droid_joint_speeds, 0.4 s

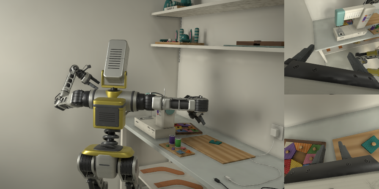R joints 81 100 -87 118 -129 75 81, 370 -553 106, 35 -51 -79, -82 -57 0, 43. L joints 62 44 -12 90 -80 100 -46, 489 238 317, 28 -77 -57, -96 -18 -23, 110. Torso joints 321. Base. Camera -1688 -405 646, 98 13 -17, 14 -99 3

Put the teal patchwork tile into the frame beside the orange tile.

[-0.13, 0.13, -0.06, 0.08, -0.32, 0.47, 0.85, 0.61, 0.00, 0.00, 0.00, 0.00, 0.00, 0.00, 0.00, 0.00, 0.000, 0.000, 0.000, 0.000]
